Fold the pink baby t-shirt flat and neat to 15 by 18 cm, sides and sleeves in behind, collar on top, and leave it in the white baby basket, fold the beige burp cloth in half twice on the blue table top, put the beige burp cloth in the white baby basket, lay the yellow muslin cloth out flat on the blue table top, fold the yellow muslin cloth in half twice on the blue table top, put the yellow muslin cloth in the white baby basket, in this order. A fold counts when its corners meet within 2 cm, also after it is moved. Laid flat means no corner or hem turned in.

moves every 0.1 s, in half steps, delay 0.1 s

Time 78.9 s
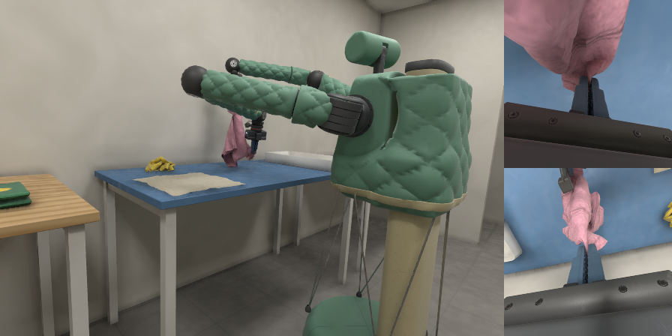C508 R472469669504600495428500430003e596427682 L505535644492598518590499543004e450456525

R496488491 L513432458496494497500
R495488489503500501500 L514430456496494495500
R491488486 L513428454496492497500
R490488485501500502500e474504482 L513424449496490497500e505470464
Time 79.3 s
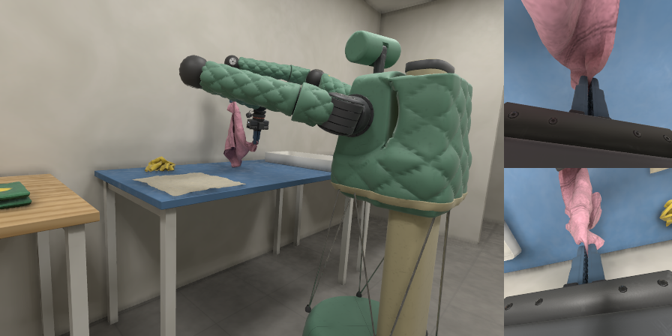C508 R470467667503600497428500430003e594426680 L508520635494599516588498548004e450449516

R490488485 L517424448494492496500e505468464
R492488484501500502500 L517424448494492496500e505474464
R490490485 L517424448494490496500e504476463
R488490484501500502500 L514426447494490496500e506476462
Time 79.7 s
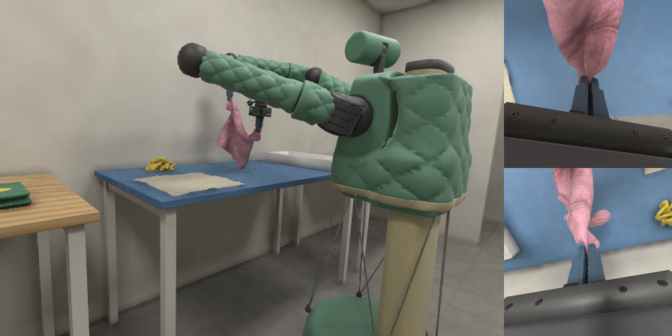C508 R467465663502600497428500430003e592424677 L510504623495599512584498553004e452441506

R488490484 L514426447494490496500
R490490483503500501500 L515428448494490496500
R490490483 L515428448495490498500
R490492483501500502500 L514432451495492498500e508480465
